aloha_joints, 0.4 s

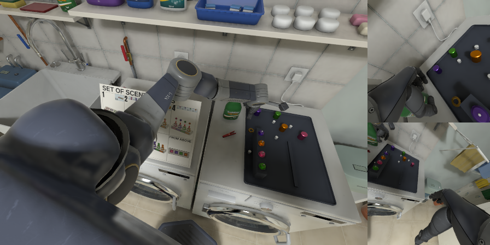R joints 96 49 -58 132 61 -101 10, 344 -342 255, 0 0 -100, 100 0 0, 96, tips 15 -12 123, 21 106 124, 4 106 125, -13 107 122, -28 104 102. L joints 11 80 -111 45 62 -47 66, 704 121 81, 0 0 -100, -98 -21 0, 21, tips 17 -22 106, 17 -72 108, 6 -44 74, -10 -40 66, -21 -39 59. Torso joints 673. Base. Head 39 52. Camera 92 46 678, 48 39 -79, 63 -78 0
[0.189, 1.404, -1.930, 0.778, 1.081, -0.826, 1.150, 0.22, 0.017, -0.022, 0.106, 0.017, -0.072, 0.108, 0.006, -0.044, 0.074, -0.010, -0.040, 0.066, -0.021, -0.039, 0.059, 1.676, 0.856, -1.017, 2.299, 1.073, -1.761, 0.181, 1.00, 0.015, -0.012, 0.123, 0.021, 0.106, 0.124, 0.004, 0.106, 0.125, -0.013, 0.107, 0.122, -0.028, 0.104, 0.102, 0.673, 0.000, 0.000, 0.000, 0.681, 0.906]

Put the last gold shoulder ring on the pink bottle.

[0.184, 1.368, -1.942, 0.725, 1.083, -0.770, 1.115, 0.22, 0.017, -0.022, 0.106, 0.017, -0.071, 0.107, 0.006, -0.044, 0.074, -0.010, -0.040, 0.066, -0.021, -0.039, 0.059, 1.672, 0.861, -1.011, 2.298, 1.079, -1.764, 0.186, 1.00, 0.015, -0.012, 0.123, 0.021, 0.106, 0.124, 0.004, 0.106, 0.125, -0.013, 0.107, 0.122, -0.028, 0.104, 0.102, 0.672, 0.000, 0.000, 0.000, 0.681, 0.906]
